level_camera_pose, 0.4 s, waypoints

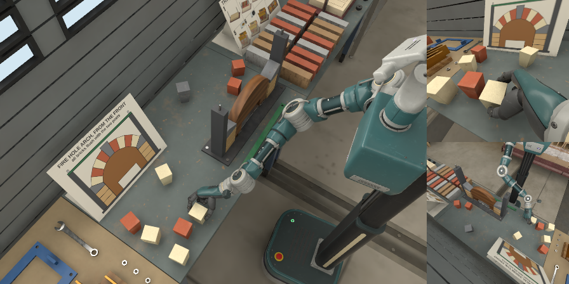R -48 1323 473, -33 74 -58, -87 -1 49, 54, tips 15 13 125, 24 82 126, 6 81 126, -10 40 66, -21 39 60. Base. Camera 1369, 0 86 51, 100 -1 0
R488831368467574442413499549054t500500500i500500500m500500500r500500500l500500500 B500500500

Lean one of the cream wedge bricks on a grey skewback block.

R488831368467574442413499549036t502534492i498484497m500483495r500500497l500500497
